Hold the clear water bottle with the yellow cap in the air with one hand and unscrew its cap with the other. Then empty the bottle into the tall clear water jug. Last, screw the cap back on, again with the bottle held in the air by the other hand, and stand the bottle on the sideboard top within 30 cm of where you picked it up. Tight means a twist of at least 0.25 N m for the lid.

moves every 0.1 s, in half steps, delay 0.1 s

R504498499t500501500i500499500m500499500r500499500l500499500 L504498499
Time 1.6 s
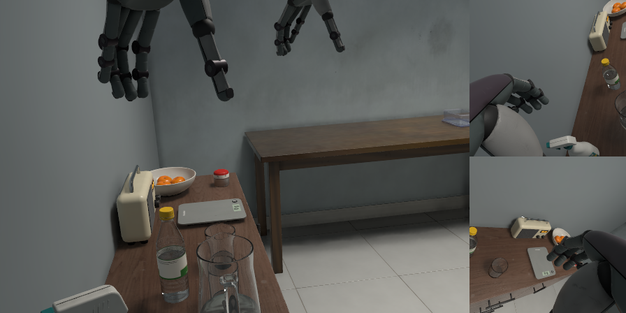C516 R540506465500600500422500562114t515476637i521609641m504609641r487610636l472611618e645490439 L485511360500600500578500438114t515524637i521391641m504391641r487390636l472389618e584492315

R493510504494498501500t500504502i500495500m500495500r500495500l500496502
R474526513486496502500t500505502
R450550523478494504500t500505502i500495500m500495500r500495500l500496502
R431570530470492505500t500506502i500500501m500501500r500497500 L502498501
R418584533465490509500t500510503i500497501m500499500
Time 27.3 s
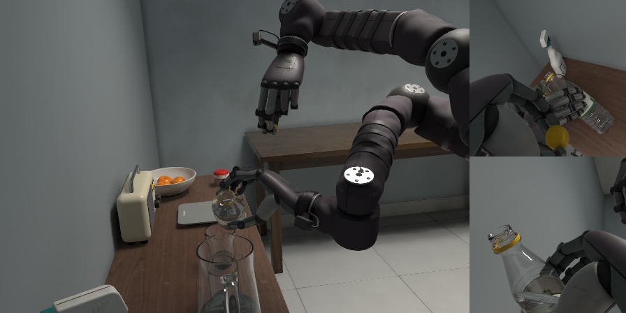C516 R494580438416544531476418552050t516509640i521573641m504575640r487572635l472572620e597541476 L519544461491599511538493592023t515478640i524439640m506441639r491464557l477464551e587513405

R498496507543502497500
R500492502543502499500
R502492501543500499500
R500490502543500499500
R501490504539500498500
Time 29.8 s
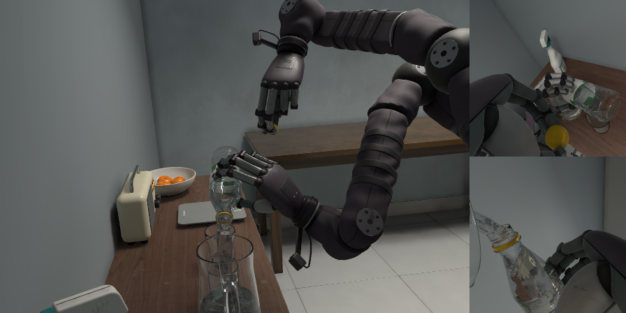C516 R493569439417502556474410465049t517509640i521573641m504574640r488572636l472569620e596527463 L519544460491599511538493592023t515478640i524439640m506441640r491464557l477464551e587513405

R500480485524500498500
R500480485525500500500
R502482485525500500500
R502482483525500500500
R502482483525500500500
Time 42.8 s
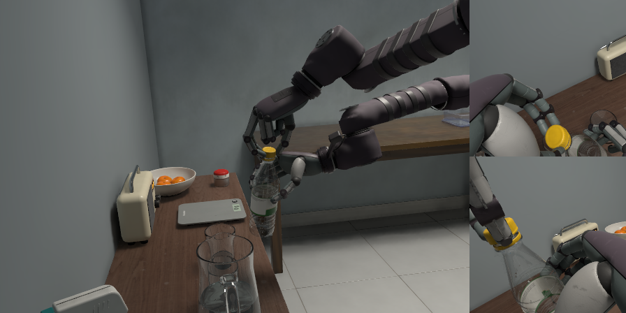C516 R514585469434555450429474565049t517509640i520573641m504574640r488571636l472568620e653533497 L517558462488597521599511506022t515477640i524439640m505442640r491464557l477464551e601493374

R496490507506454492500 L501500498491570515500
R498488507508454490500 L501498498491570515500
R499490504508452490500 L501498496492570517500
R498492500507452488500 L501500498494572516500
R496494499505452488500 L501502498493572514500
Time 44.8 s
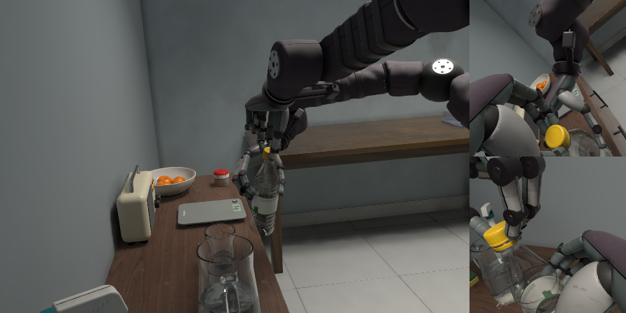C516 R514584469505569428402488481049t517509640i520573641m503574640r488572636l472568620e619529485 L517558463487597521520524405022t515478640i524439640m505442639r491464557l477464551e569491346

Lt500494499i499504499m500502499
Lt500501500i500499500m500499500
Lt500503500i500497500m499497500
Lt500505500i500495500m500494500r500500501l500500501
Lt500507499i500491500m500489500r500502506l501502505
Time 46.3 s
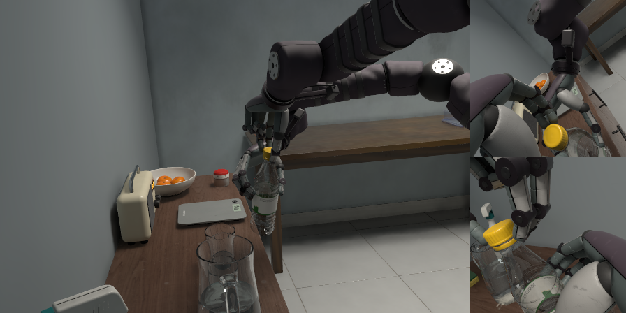C516 R514584469505569428402488481049t517509640i520573641m503574640r488571636l472568620e619529485 L517559463487597521521523405040t515486640i524431640m506430641r491468570l478468562e569491346

hold
L504498499
hold
hold
hold
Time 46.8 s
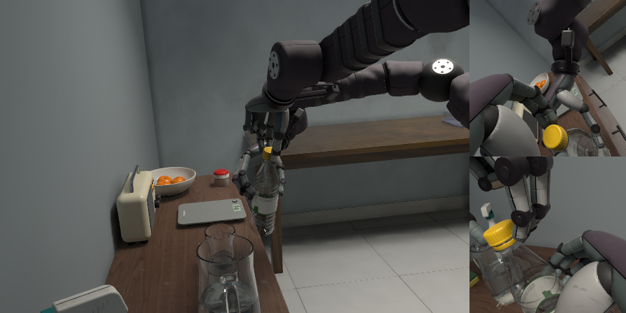C516 R514584469505569428402488481049t517509640i520573641m503574640r488571636l472568620e619529485 L517559463487597521521523405040t515486640i524431640m506430641r491468570l478468562e569491346

hold
Rt500533493r500497500
hold
hold
L506494499501500498500t500495500i500504500m500505500
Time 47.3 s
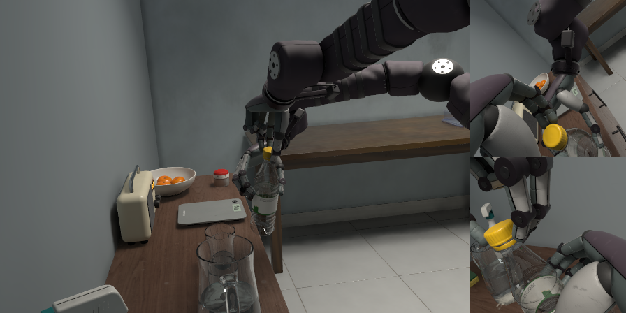C516 R514584469505569428402488481049t517509640i520573641m503574641r487572636l472568620e619529485 L517559463488597521521523405040t515486640i524431640m506430641r491468570l478468562e569491346

L508490498503502497500
L508490498505502497500t500495500i500504500m500505500
Lt500496500i500504500m500505500
Lt500496500i500504500m500505500
Lt500496500i500504500m500502500
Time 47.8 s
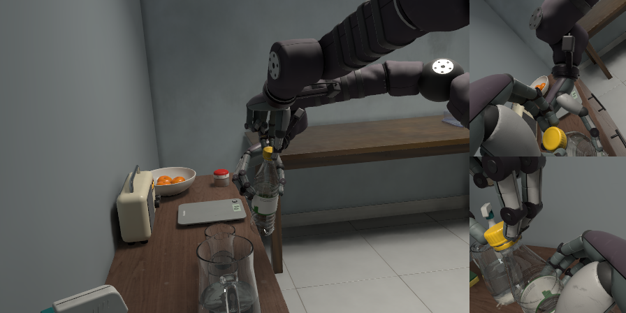C516 R514584469505569428402488481049t517509640i520573641m503574641r487572636l472568620e619529485 L518558463489597523520525405027t515480640i524438640m506437641r491468570l478468562e569491345

Lt500501500i500504501m500500499
Li500504500
Lt500494498i499502499m500504498
Lt501481496i498505497m500509497r500500497l500499497
Lt501480495i499505497m500509497r500500496
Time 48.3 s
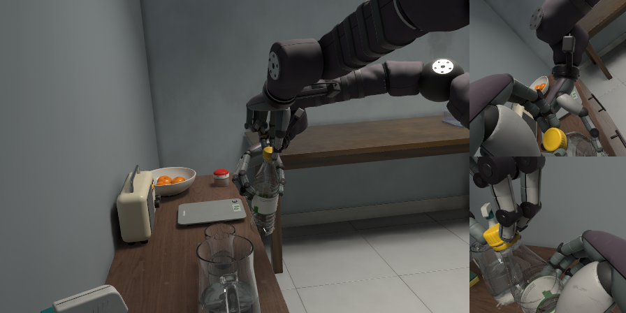C516 R514584469505569428402488481049t517509640i520573641m503574641r487572636l472568620e619529485 L518558463490597523520525405024t515479639i523440640m506438640r491468569l478468562e569491345

Lt501480495i499508497m499510496l500500497
Lt501479495i499509497m499512496r500499496l500499497
Rt499532493r500496499 Lm499512495l500499497
Lt501479495i498509497m500513495r500499497l500499497
Lt501478494r500499497l500499497
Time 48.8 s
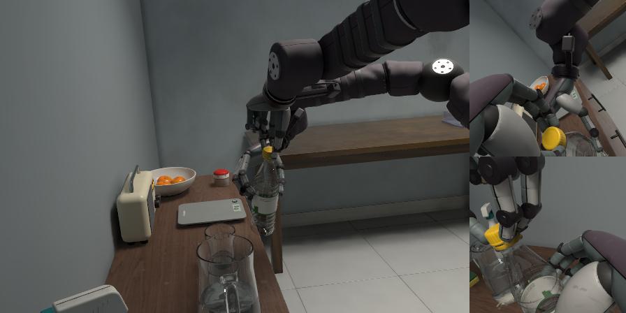C516 R514584469505569428402488481049t517509640i520573641m503574641r487571636l472568620e619529485 L518558463489597523520525405023t515477639i524441640m506438640r491466563l478467557e569491345

L501498498499506502500t501477494i498510497r500499497l500499497
L501500498497520505500r500499497l500499497
L501500498496534507500t501476493i498510496m500514494r500499497
L501500498494542510500i498511496l499499498
L503498497496544509500t500474492i498512495m500515494r500498498
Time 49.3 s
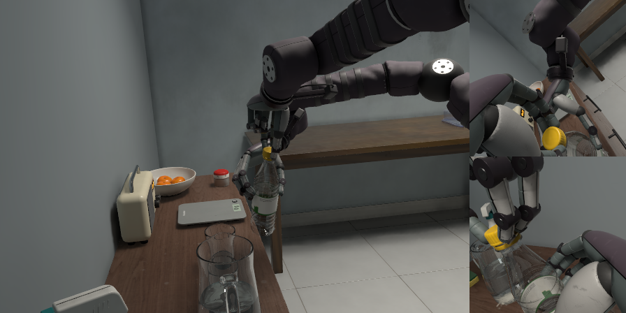C516 R514584469505569428402488481049t517509640i520573641m503574640r487571636l472568620e619529485 L518558463489597523509524403022t517477639i523440640m506438640r491465559l478465553e567492345

L503498497496542509500t499472491i498513495m499515493
L503498497496540509500
L504498499496538509500m500514494
L504498499496534507500t496472491
L503498497498532507500
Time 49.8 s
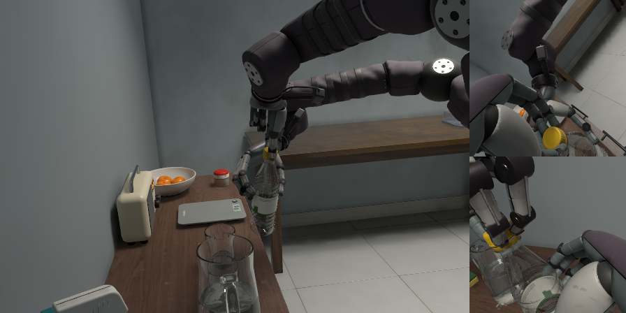C516 R514584469505569428402488482049t517509640i520573641m503574640r487571636l472568620e619529485 L518558463489597523477520405022t520477639i523441640m506440640r491463557l477465552e560494348

L503498497498528507500
L501498498497522505500t493472491
L501498498499518502500
R501500498501498498500 L501498498499514502500
Rt498533493i500480494m501490498 L501498498499512502500t491472491
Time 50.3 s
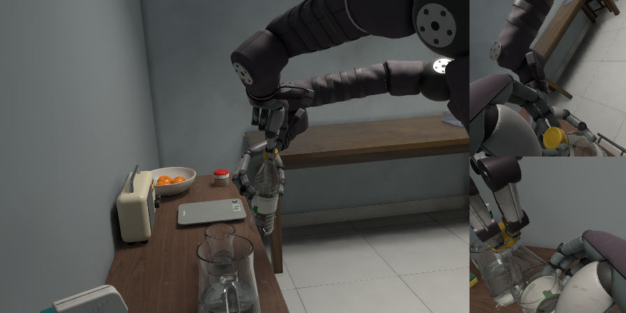C516 R514584469504569428402487482049t517509640i520573641m503574640r487571636l472568620e619529485 L518558462489597523464518409021t521477639i523441640m506440640r491463557l477465552e558495349

L503498497499512502500
L504498499499512502500t490472491
R502496500500500500500 L501498498500498500500
Lt489472491i499513495
hold
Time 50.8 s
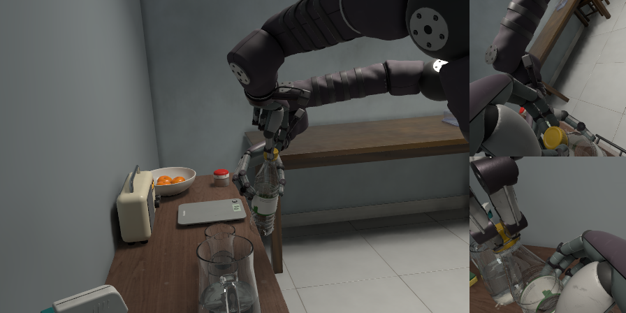C516 R514584469504569428402488483049t517509640i521572641m504574640r487571636l472568620e619528485 L518558462489597523461517410022t519477639i523440640m506440640r491463557l477465552e557496350

hold
hold
Lt493479494i498509497m500510496
R501498498 Lt497493499i499503499m500504499
Lt500501500i500499500m500499500
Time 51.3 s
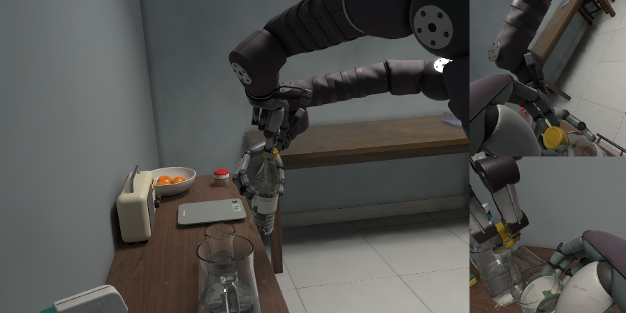C516 R514584469504569428402488483049t517509640i521572641m504574640r487571636l472568620e620528485 L518558462489597523462517409023t519477640i524440640m506440640r491463557l477465552e557496350

Lt500503500i501497500m500497500
Lt499504500i500495500m500495500
Lt497516500i500484500m500484500r500502505l501502505
Lt497517500i500483500m501482500r500504508
Lt497512499i500488500m501488500r500504508l500501506
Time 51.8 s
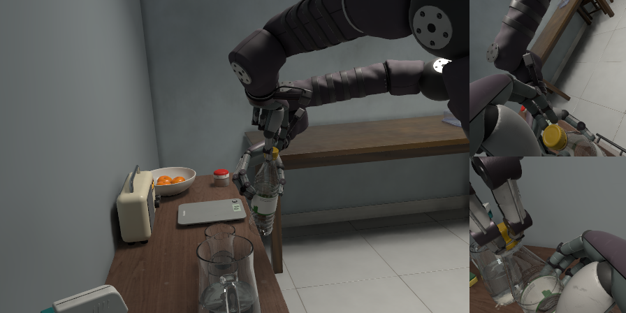C516 R514584469505569428402488482049t515509640i521572641m504574641r487572636l472568620e619528485 L518558462489597523461517409053t517492640i524424641m506424640r491466562l477466556e557496350

Lt498503499r500501506l500501506
Lt499500500r500501505l500502505
hold
Rt501533493 Ll500501502
hold
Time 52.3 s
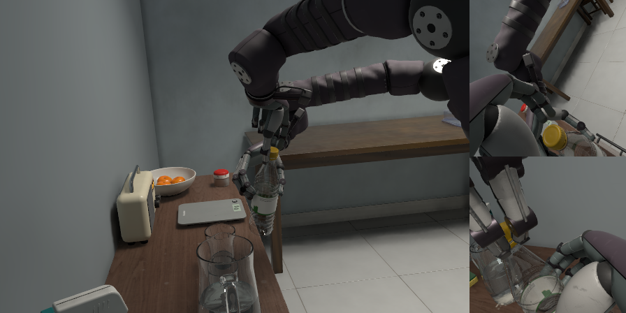C516 R514584469505569428402488482049t515509640i521572641m504574641r487572636l472568620e619529485 L518558462489597523461517409061t515496640i524420641m506420640r491468570l477469562e557496350

hold
hold
hold
L501496498
L505478495
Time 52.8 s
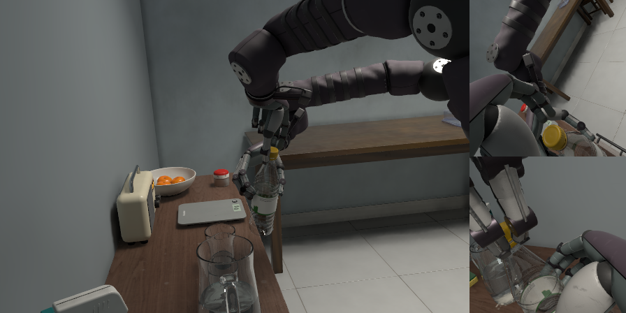C516 R514584469505569428402488482049t515509640i521572641m504574641r487572636l472568620e619529485 L518558462489597523461517409061t515496640i524420641m506420640r491468570l477469563e557496350

L507456486
Rt502533493 L514434467
L522424447
L527432429
L528452425
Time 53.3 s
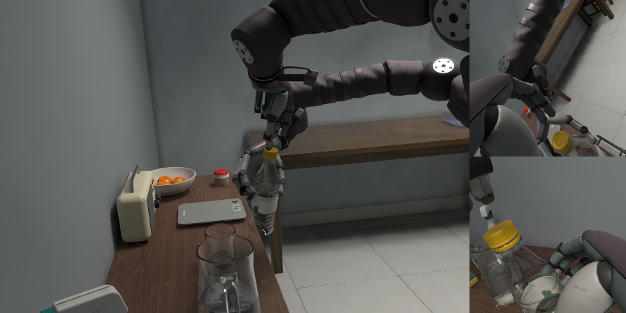C516 R514584469505569428402488482049t516509640i521572641m504574641r487572636l472568620e619529485 L521546455489597523461517409061t515496640i524420641m506420640r491468570l477469563e562493343

L523474443
hold
hold
L501498496
hold
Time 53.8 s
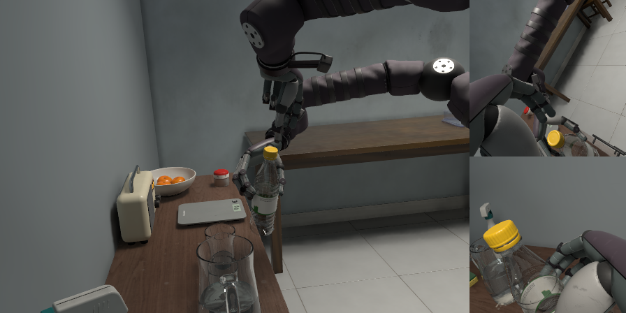C516 R514584469505569428402488482049t516509640i521572641m504574641r487572636l472568620e619529485 L523544448489597523461517409061t515496640i524420641m506420640r491468570l477469563e565492337

hold
hold
hold
R477498491498504500500 L506496490
R449498484494510500500 L510494481
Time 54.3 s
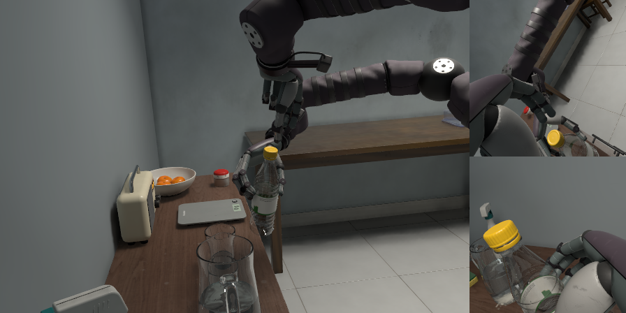C516 R513584469504569428402488483049t516509640i521572641m504574641r487572636l472568620e619529485 L524543448489597523461517409061t515496640i524420641m506420640r491468570l477469563e565492336

R415494476489516499500 L511494477
R393492469487520497500 L509496477
R379490469484526496500 L506496484
R374492468484528496500
R370498469484532496500
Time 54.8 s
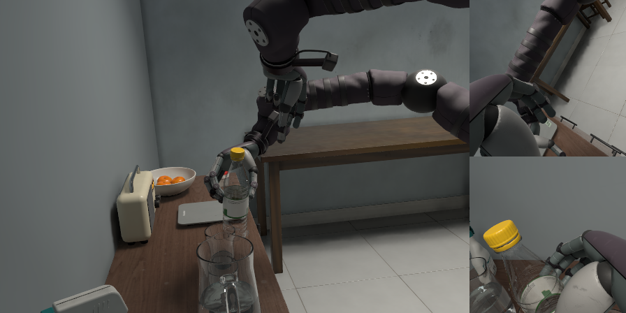C516 R494583464497563422401489496049t516509640i521572641m504574641r487572636l472568620e608534481 L525543444489597523461517409061t515496640i524420641m506420640r491468570l477469563e567492333

R372510469484532494500
R379532469484532494500
R391554470484528494500t502533493r501495499
R413574475488524495500
R436584477491518498500
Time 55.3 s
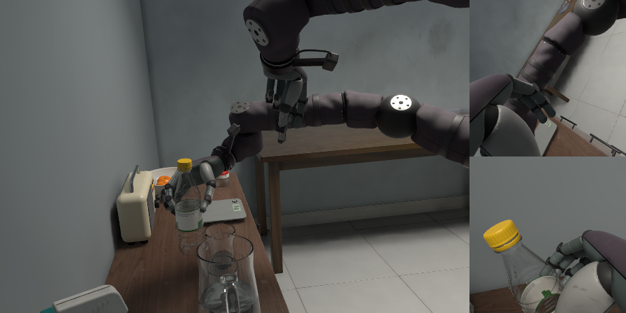C516 R468588458483555418402495517049t517509640i521572641m504574641r487571636l472568620e590546471 L525543444489597523461517409061t515496640i524420641m506420640r491468570l477469563e568492333

R459586484496514499500
R474582488
R485572489498506499500
R492562492
R499548494
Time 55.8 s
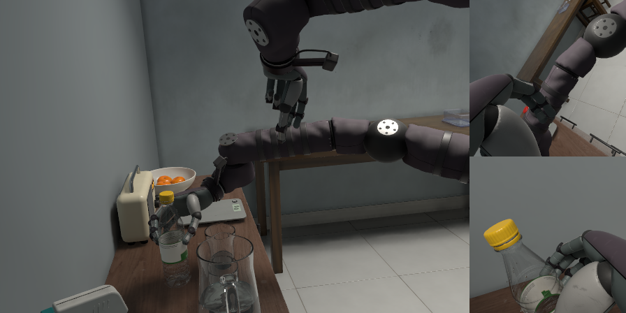C516 R460605455478552418403497524049t518509640i521572641m504574641r488571636l472568620e583558467 L525543444489597523461517409061t515496640i524420641m506420640r491468570l477469563e568492333

R501536496
R501522498
R501516498
R502510500
R504508499
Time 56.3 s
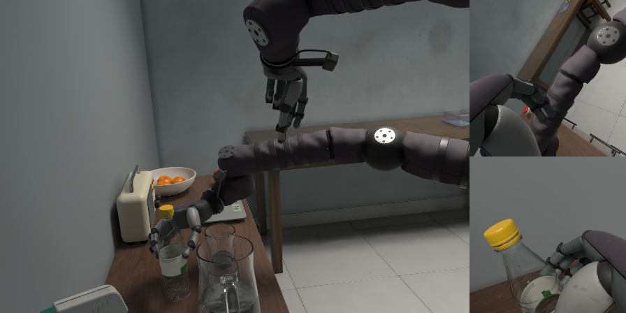C516 R459612454477552418403497525049t518509640i521572641m504574641r488571636l472568620e581563466 L525543444489597523461517409061t515496640i524420641m506420640r491468570l477469563e568492333

hold
hold
hold
R502500500t500528495i498483496m500492498
Rt500512499i499493499m500496499r500498500
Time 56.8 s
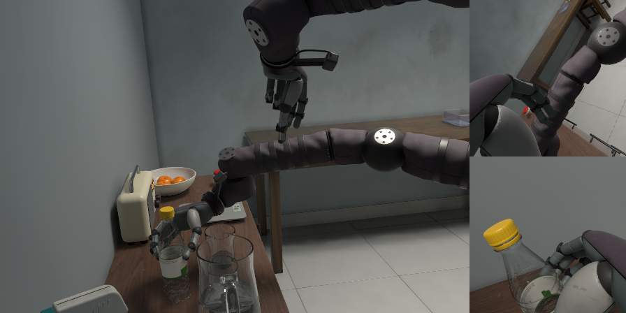C516 R460612454477552418403497525049t518509640i521572641m504574641r488571636l472568620e582563467 L525543444489597523461517409061t515496640i524420641m506420640r491468570l477469563e568492333

Rt500499500i500501500m500501500r500501500l500501500
Rt500497500i501503500m500503500r500503500l500503500
Rt500496500i500504500m500505500r500505500l500505500
Rt498488499i500513499m500512500r500516500l500517500
Rt497479499i500525499m500524499r500520501l500529501
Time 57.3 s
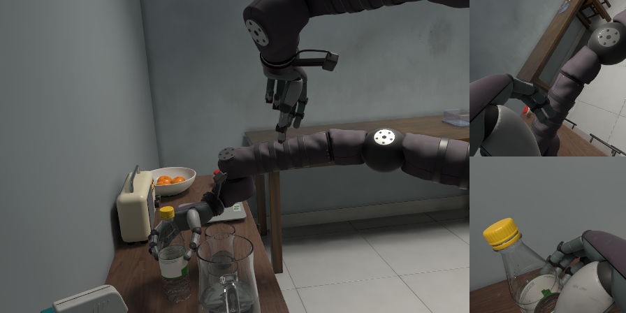C516 R460613454477552418403497525063t518502640i521579641m504580641r488578636l472576621e581563466 L525543444489597523461517409061t515496640i524420641m506420640r491468570l477469563e568492333

Rt497480499r500518501l500527500
Rt499490500i500512500r500514499
Rt499497500m500503500l500505499
hold
Rl500501500
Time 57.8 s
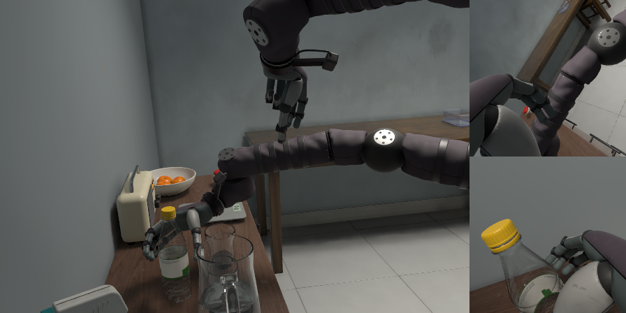C516 R459613454477552418403497525103t515483640i521601641m504601640r488600636l472603621e581563466 L525543444489597523461517409061t515496640i524420641m506420640r491468570l477469563e568492333

hold
hold
hold
hold
hold
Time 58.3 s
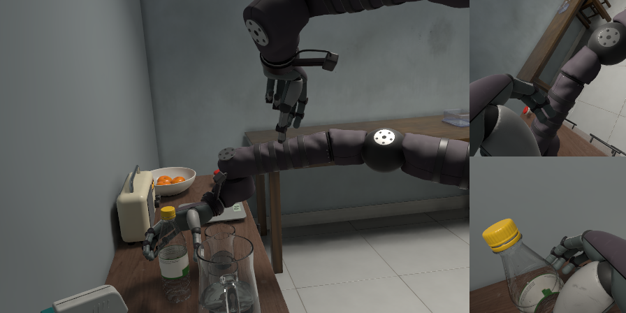C516 R459613454477552418403497525103t515483640i521601641m504601640r488601636l472604621e581563466 L525543444489597523461517409061t515496640i524420641m506420640r491468570l477469563e568492333

R506486507
R508470516
R512444532
R516420547
R522406562500504500500
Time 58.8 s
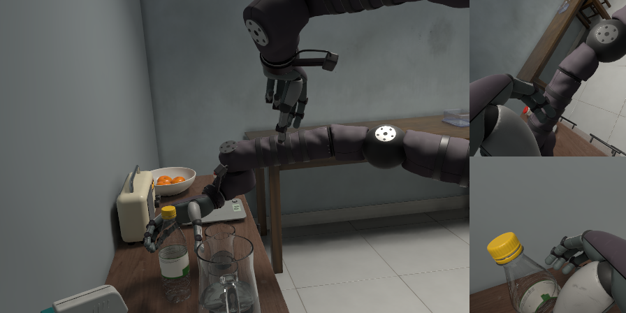C516 R460607457477552418403497525103t515483640i521601641m504601640r488601636l472604621e582561467 L525543444489597523461517409061t515496640i524420641m506420640r491468570l477469563e568492333

R528402571500508502500
R531414575500512500500
R533430572500514500500
R530448560500514500500
R525460549500512500500
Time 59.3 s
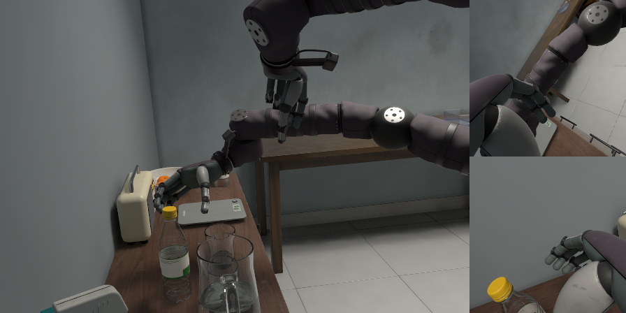C516 R465590472472552419405497532103t515483640i521601641m504601640r488601636l472604621e588552471 L525543444489597523461517409061t515496640i524420641m506420640r491468570l477469563e568492333

R516474531
R510484514
hold
hold
hold
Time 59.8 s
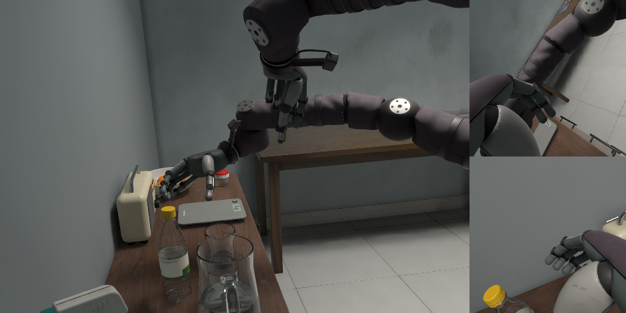C516 R467586477468552421407497536103t515483640i521601641m504601640r488601636l472604621e592548474 L525543444489597523461517409061t515496640i524420641m506420640r491468570l477469563e568492333

hold
R502498500
hold
hold
hold
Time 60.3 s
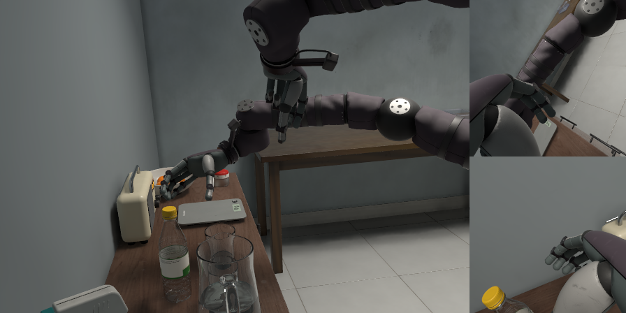C516 R467586478468552421407497536103t515483640i521601641m504601640r488601636l472604621e592548474 L525543444489597523461517409061t515496640i524420641m506420640r491468570l477469563e568492333

hold
hold
hold
hold
hold
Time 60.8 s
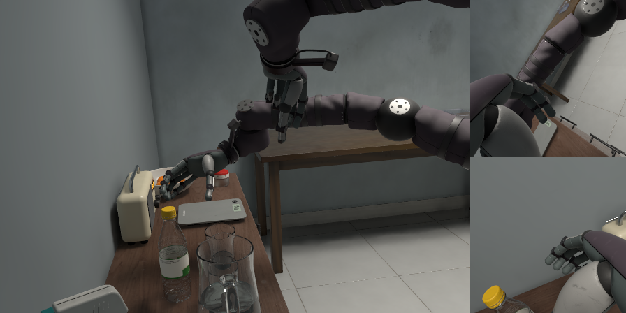C516 R467586477468552421407497536103t515483640i521601641m504601640r488601636l472604621e592548474 L525543444489597523461517409061t515496640i524420641m506420640r491468570l477469563e568492333

hold
hold
hold
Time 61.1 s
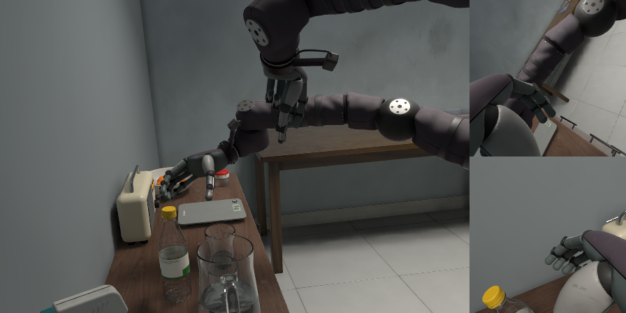C516 R467586477468552421407497536103t515483640i521601641m504601640r488601636l472604621e592548474 L525543444489597523461517409061t515496640i524420641m506420640r491468570l477469563e568492333

hold
hold
hold
hold
hold
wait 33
done
